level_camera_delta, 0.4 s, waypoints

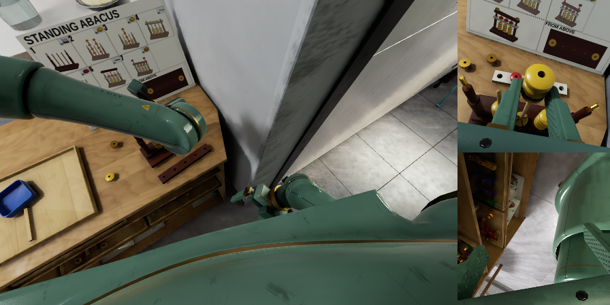R 64 646 119, -57 82 -6, 75 48 -46, 110. L -192 406 324, -51 58 64, 78 0 62, 28. Camera 1322, 0 89 45, 100 0 0

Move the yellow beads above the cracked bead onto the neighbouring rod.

R500500500 L475502479500499500494
